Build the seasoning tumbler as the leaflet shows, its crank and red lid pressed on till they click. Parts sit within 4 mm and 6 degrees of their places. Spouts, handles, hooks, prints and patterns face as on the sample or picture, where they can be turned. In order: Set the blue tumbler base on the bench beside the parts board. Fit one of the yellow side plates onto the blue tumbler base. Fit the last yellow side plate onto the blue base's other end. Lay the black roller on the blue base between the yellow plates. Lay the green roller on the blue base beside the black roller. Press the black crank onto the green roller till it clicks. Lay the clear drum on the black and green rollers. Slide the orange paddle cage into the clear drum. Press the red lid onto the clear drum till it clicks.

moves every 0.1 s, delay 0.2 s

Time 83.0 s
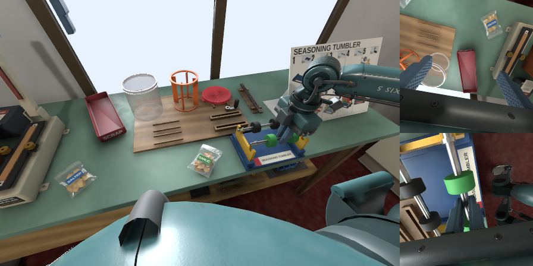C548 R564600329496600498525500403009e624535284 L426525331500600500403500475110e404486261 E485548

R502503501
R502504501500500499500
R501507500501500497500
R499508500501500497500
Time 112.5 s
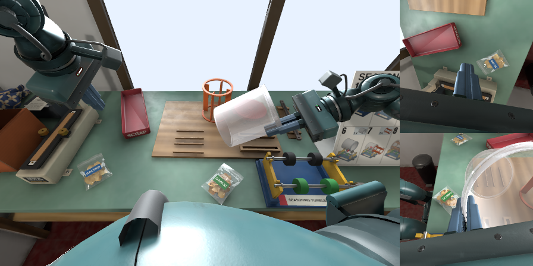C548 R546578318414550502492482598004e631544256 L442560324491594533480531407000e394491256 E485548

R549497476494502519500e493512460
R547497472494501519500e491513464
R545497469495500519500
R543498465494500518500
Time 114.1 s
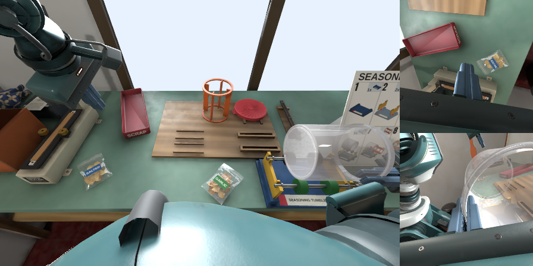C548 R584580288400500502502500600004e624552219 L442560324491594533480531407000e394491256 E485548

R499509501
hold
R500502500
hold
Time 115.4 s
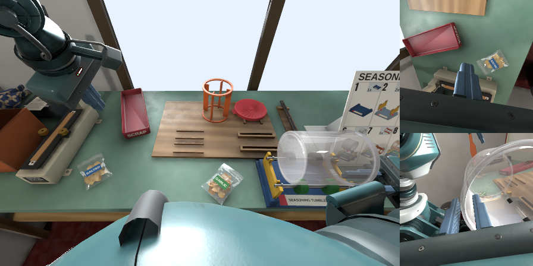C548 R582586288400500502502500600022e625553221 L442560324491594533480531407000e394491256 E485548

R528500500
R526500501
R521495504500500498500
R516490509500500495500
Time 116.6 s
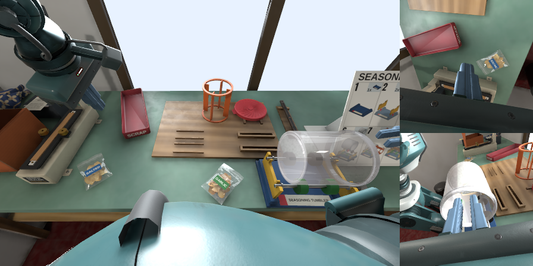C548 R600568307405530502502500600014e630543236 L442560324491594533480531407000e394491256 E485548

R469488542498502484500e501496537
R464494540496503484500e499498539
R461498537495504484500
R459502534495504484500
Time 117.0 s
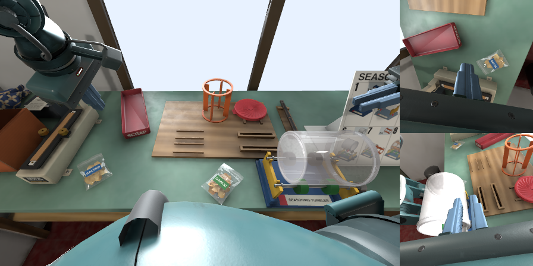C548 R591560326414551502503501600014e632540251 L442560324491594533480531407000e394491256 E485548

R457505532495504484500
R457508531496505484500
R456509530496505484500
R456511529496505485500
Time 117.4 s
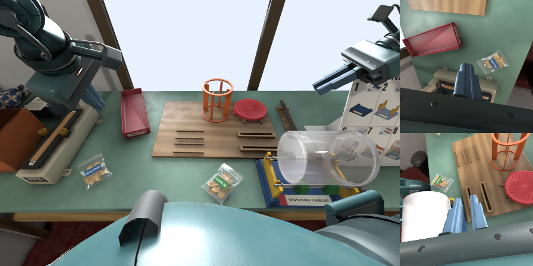C548 R574560341428570501509508599014e629538269 L442560324491594533480531407000e394491256 E485548

R456511528497505485500
R456512528497506484500
R456513527497506484500e464488547
R456513527497506484500e458487546
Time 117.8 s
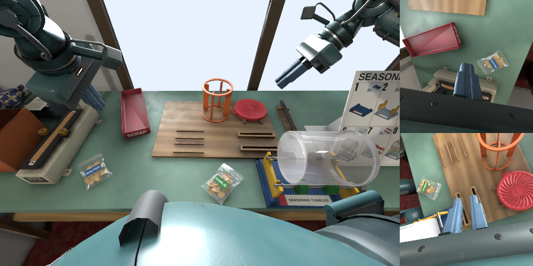C548 R555565353446584501518510598014e621537290 L442560324491594533480531407000e394491256 E485548

R457512528498506484500
R458512529498506484500
R458512530499506484500
R458510531499506484500
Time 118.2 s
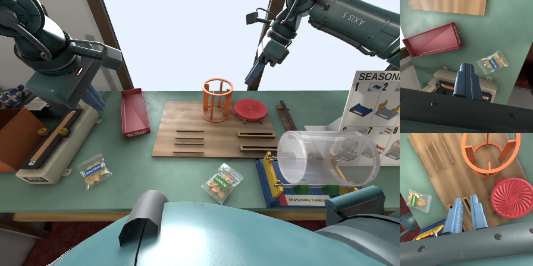C548 R537570365467594501528509595014e603533310 L442560324491594533480531407000e394491256 E485548

R460508532499506484500
R463506533500506485500
R470503530500505490500
R478501525500503495500
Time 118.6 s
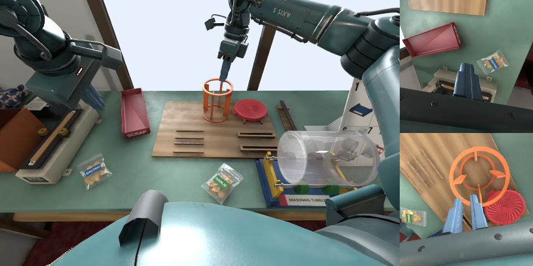C548 R520574379489599500538504592014e575529324 L442559324491594533480531407000e394491256 E485548

R489500514
R496500505
R501500501501500500500
hold
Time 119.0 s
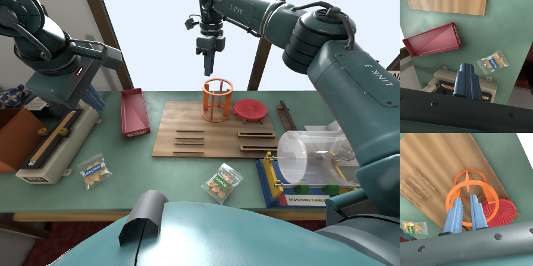C548 R510575389500600500543500590014e551528327 L442560324491594533480531407000e394491256 E485548

hold
R501512501
R502524502
R502530502
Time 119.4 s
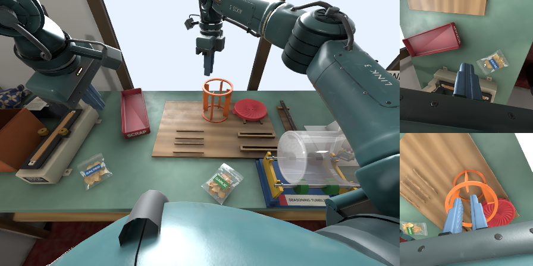C548 R510575389500600501543499590014e551528327 L442560324491594533480531407000e394491256 E485548

R501528501
R501524500
R501519500
R500512500
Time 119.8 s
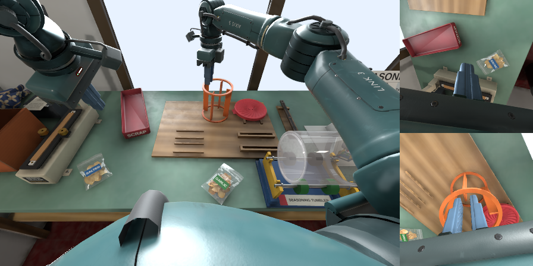C548 R510586389500600501543500590014e553533327 L442560324491594533480531407000e394491256 E485548

R500506500
hold
R500500500
R500500500500500500486
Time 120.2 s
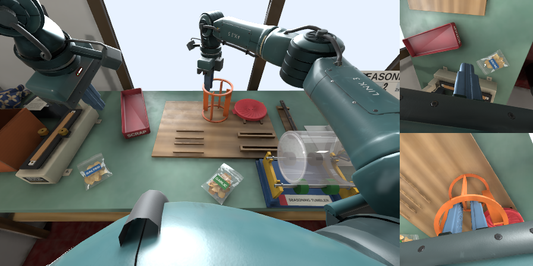C548 R511591389500600501543500590014e553536328 L442560324491594533480531407000e394491256 E485548

hold
hold
hold
hold
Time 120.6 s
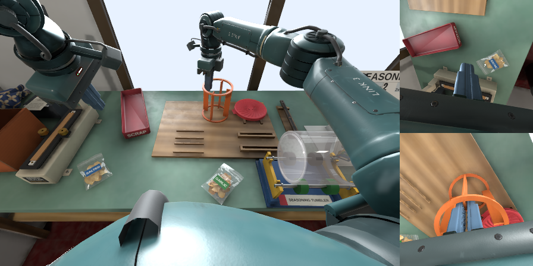C548 R511591389500600501543500590004e553536328 L442560324491594533480531407000e394491256 E485548

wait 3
R500490500
R501479499500500501500
R504472493500500505500
R509471486500500509500
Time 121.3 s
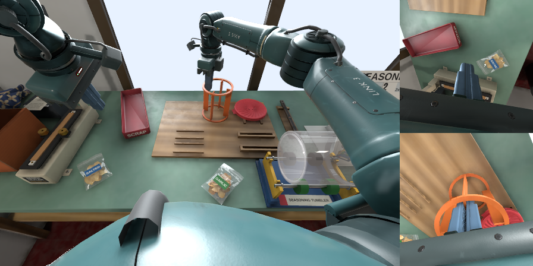C548 R511590389500600501543500590003e553535328 L442560324491594533480531407000e394491256 E485548

R515467480500500512500
R519465475500500513500
R522464472500500514500
R522466472499500514500
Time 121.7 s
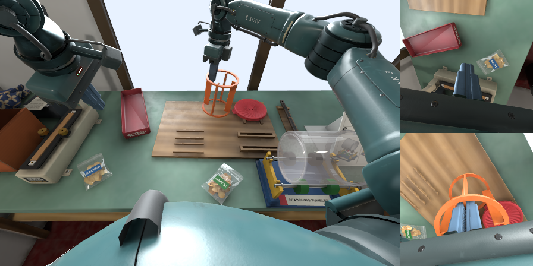C548 R514578384488599501543504590003e567531326 L442560324491594533480531407000e394491256 E485548

R520472476499500512500
R515479482500500510500
R508488490
hold
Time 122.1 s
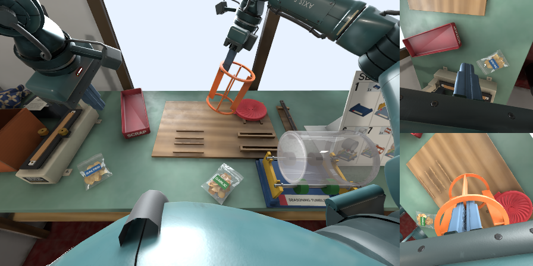C548 R523564373470595502542512590003e588529319 L442559324491594533480531407000e394491256 E485548

R500500500
hold
hold
hold
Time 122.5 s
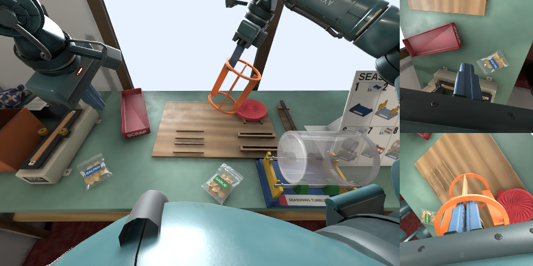C548 R525561371465594502541513590003e593530317 L442560324491594533480531407000e394491256 E485548

B499498500
B498494500
B497487500
B495480500
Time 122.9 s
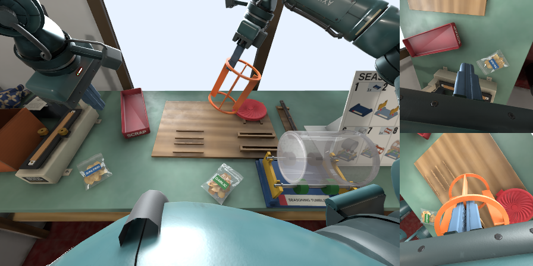C548 R525561371465594502541513590003e592530317 L442560324491594533480531407000e394491256 E485548

B493474500
B492470500
B491467500
B491466500
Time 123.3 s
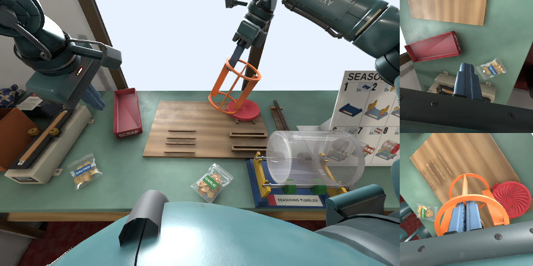C548 R525561371465594502541513590003e591530317 L442560324491594533480531407000e392491256 E485548

B491465499
B491466499
B492469500
B493473500
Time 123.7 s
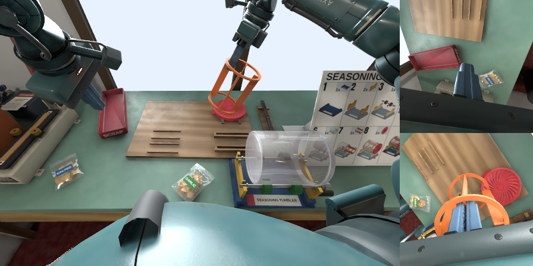C548 R525561371465594502541513590003e590530317 L442560324491594533480531407000e392491256 E485548

B495478500
B496484500
B497491500
hold
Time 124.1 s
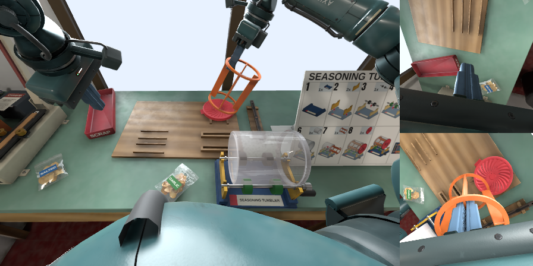C548 R525561371465594502541513590003e591530317 L442559324491594533480531407000e393491256 E485548

hold
hold
hold
hold
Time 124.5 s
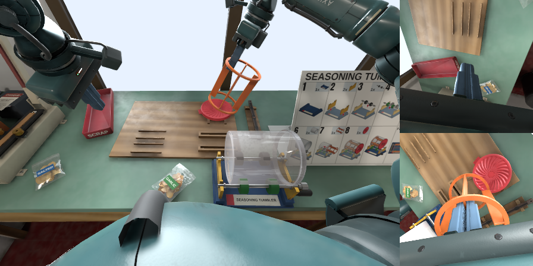C548 R525561371465594502541513590003e593530317 L442560324491594533480531407000e394491256 E485548

hold
hold
R508491492500500504500
R517482483500500509500
R526474476500500512500
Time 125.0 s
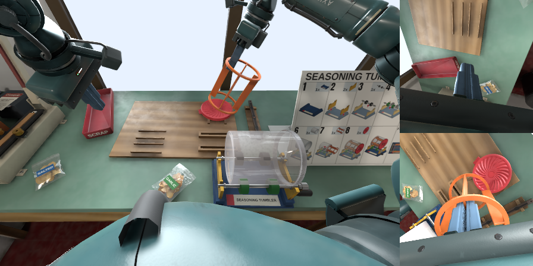C548 R525561371465594502541513590003e592530317 L442560324491594533480531407000e394491256 E485548

R529471472500499514500
R532470471500499515500
R534472470500499516500
R537475471499500516500
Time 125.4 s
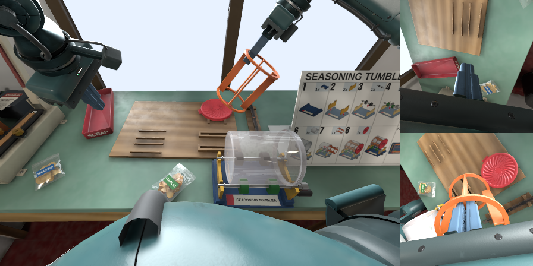C548 R535550360448586503538520591003e606531308 L442560324491594533480531407000e394491256 E485548

R539477472500500516500
R540481473500499516500
R542485473500499516500
R544491474500499515500
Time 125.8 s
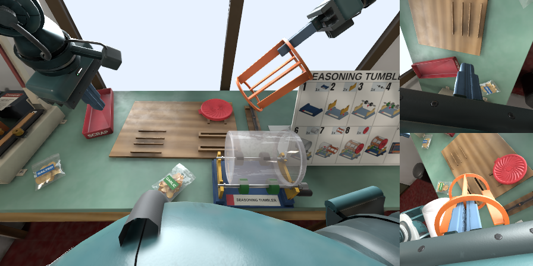C548 R551540348430572503532527591003e620535291 L442560324491594533480531407000e394491256 E485548

R545497476500500515500
R545506478500500516500
R543514479500499516500e510505457
R539523480500499516500e506506462 Le500501501
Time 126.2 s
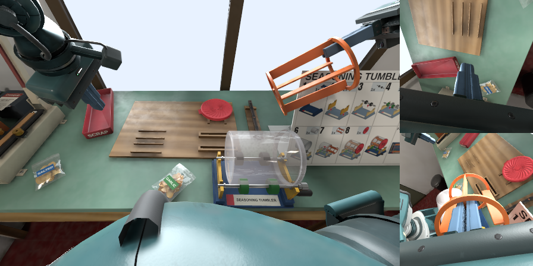C548 R569537337416554503525534591003e629537271 L442560324491594533480531407000e394491256 E485548

R534530480500500516500e504504467
R528535480500500515500e503502472
R522539479500500515500e501504478 Le500501501
R515540477500500515500
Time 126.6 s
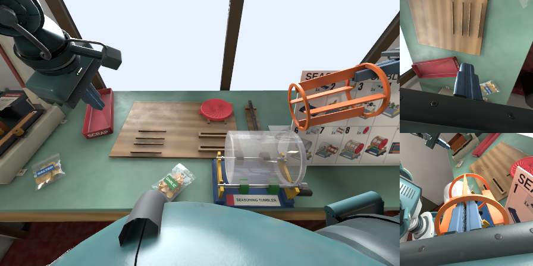C548 R585548328406533503516538591003e632539255 L442559324491594533480531407000e394491256 E485548

R510541474500500515500
R505540471501499515500
R501536469501499514500
R498530472500500509500
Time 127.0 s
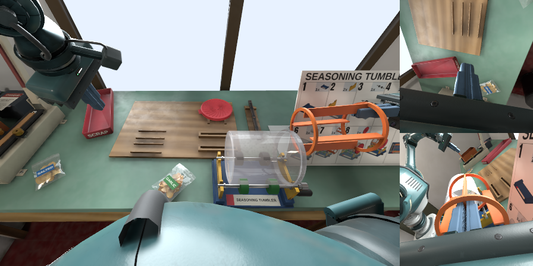C548 R591565318401511503507541591003e632540246 L442560324491594533480531407000e393491256 E485548

R497522477e499503490
R498512487e499505493
R499504496500499500500e500502499
R500500500
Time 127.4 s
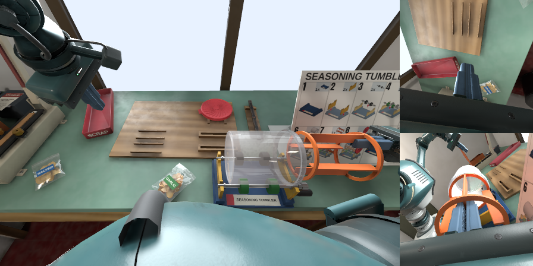C548 R590576307400500503503541591003e631541241 L442559324491594533480531407000e393491256 E485548

hold
R499499500
R494499501
R488498502
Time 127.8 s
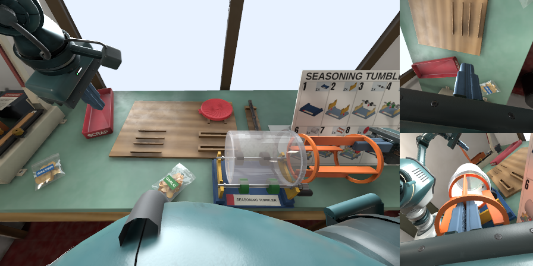C548 R590576306400500502502541591003e631542241 L442559324491594533480531407000e394491256 E485548

R484498501
R483499500
R482500500
R479500501
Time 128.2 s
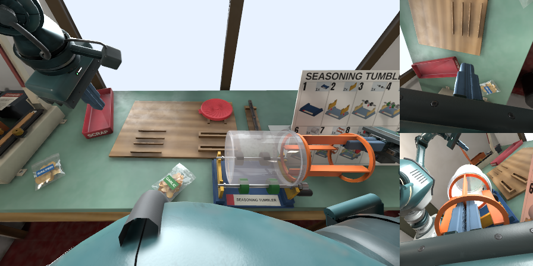C548 R585576307400500502502541591003e631541240 L442559324491594533480531407000e394491256 E485548

R471500501
R462500500
R457500500e500504500
R456500501e501503505
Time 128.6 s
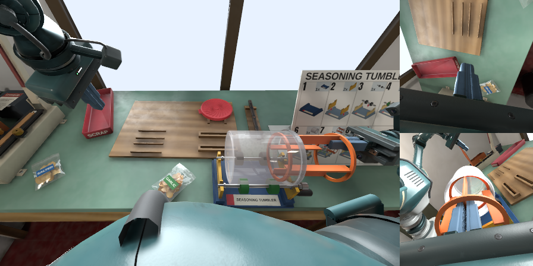C548 R574576307400500502502540591003e631541240 L442559324491594533480531407000e394491256 E485548

R459500501e501502508
R464500500
R474500500
R483501500
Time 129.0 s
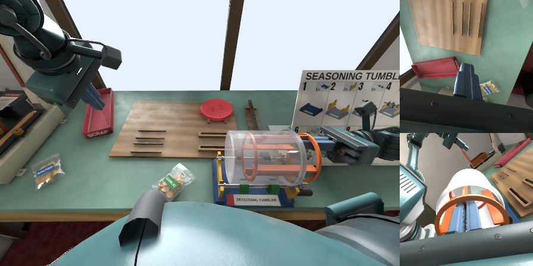C548 R556576308400500502502540591003e631542243 L442559324491594533480531407000e394491256 E485548

R488501501
R489500501
R493500500
hold
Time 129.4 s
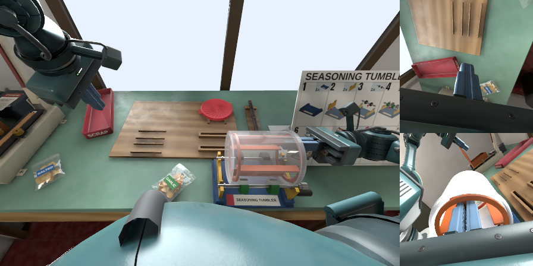C548 R549577308400500502502540591003e632543246 L442560324491594533480531407000e394491256 E485548

hold
hold
R501500500500500500510
hold
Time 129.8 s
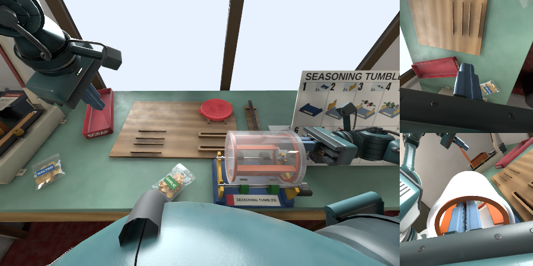C548 R548577308400500502502540592003e632543247 L442560324491594533480531407000e393491256 E485548

R500500500
hold
hold
hold
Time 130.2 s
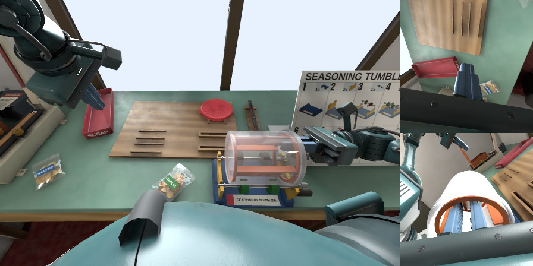C548 R548577308400500502502540592013e632543247 L442560324491594533480531407000e394491256 E485548

R511500500
R523500500500500500527
R527500500
R524498499500500499500
R518491500501500495500
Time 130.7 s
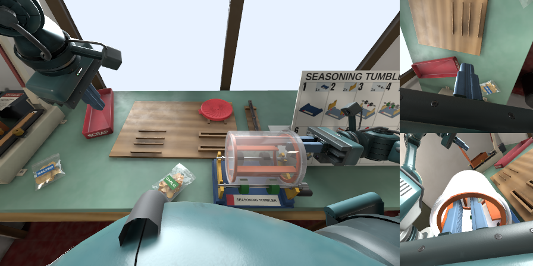C548 R552577308400500502502540592019e632542245 L442560324491594533480531407000e394491256 E485548

R512482502503500492500
R506470506504500488500
R502462512505499485500
R493462519506499483500
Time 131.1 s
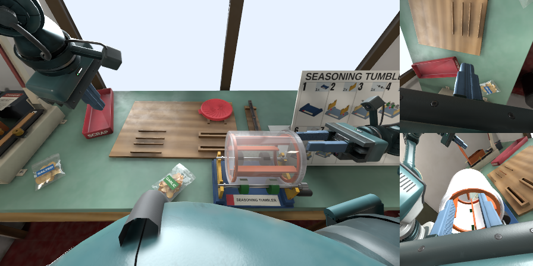C548 R560573308400507503505538592040e631541240 L442560324491594533480531407000e393491256 E485548

R483468526506498483500
R474480532506498482500
R468491535505498482500
R465502536505498483500
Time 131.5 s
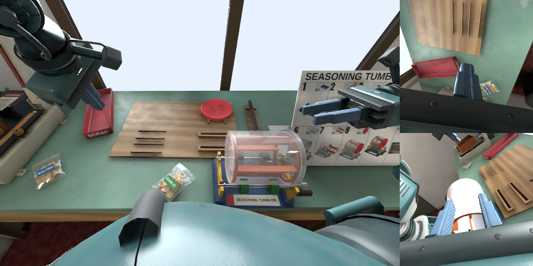C548 R558558316405530502511529595040e631538243 L442560324491594533480531407000e394491256 E485548

R464509536505497483500
R465516535505497482500
R465520534505497482500
R466523534505497482500e474502558 Le500500500
